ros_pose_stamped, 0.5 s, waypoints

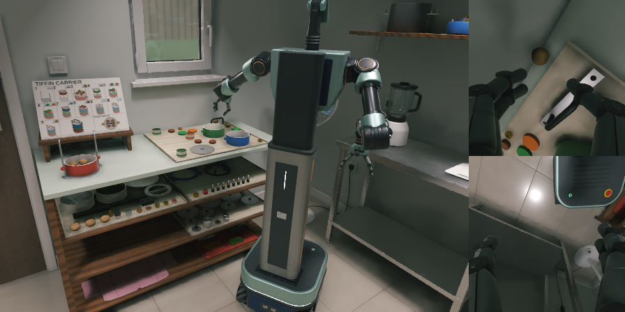R 161 -268 794, 0 0 -100, 0 100 0, 126, tips 0 -75 146, 12 74 147, -12 74 147. L 471 694 901, 9 38 -92, 3 -93 -38, 52, tips 0 35 146, 12 -34 147, -12 -33 147. Base. Camera -1454 -365 1465, 83 41 -38, 45 -89 3
right_pose: {position: {x: 0.1606, y: -0.2675, z: 0.7943}, orientation: {x: 0.000, y: -1.000, z: 0.000, w: 0.001}}
right_gripper: {position: 0.1261}
right_thumb: {thumb_x: 0.0000, thumb_y: -0.0749, thumb_z: 0.1456}
right_index: {index_x: 0.0115, index_y: 0.0737, index_z: 0.1467}
right_middle: {middle_x: -0.0115, middle_y: 0.0737, middle_z: 0.1467}
left_pose: {position: {x: 0.4715, y: 0.6939, z: 0.9008}, orientation: {x: -0.980, y: -0.005, z: -0.049, w: 0.192}}
left_gripper: {position: 0.0516}
left_thumb: {thumb_x: 0.0000, thumb_y: 0.0351, thumb_z: 0.1455}
left_index: {index_x: 0.0115, index_y: -0.0338, index_z: 0.1467}
left_middle: {middle_x: -0.0115, middle_y: -0.0335, middle_z: 0.1469}
base: {forward: 0.0000, left: 0.0000, turn_left: 0.000}

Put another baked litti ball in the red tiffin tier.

right_pose: {position: {x: 0.1607, y: -0.2675, z: 0.7942}, orientation: {x: 0.000, y: -1.000, z: 0.000, w: 0.001}}
right_index: {index_x: 0.0115, index_y: 0.0736, index_z: 0.1468}
right_middle: {middle_x: -0.0115, middle_y: 0.0736, middle_z: 0.1468}
left_pose: {position: {x: 0.4833, y: 0.7040, z: 0.8740}, orientation: {x: -0.851, y: -0.424, z: -0.195, w: 0.238}}
left_gripper: {position: 0.0520}
left_thumb: {thumb_x: 0.0000, thumb_y: 0.0352, thumb_z: 0.1455}
left_index: {index_x: 0.0115, index_y: -0.0337, index_z: 0.1465}
left_middle: {middle_x: -0.0115, middle_y: -0.0336, middle_z: 0.1468}
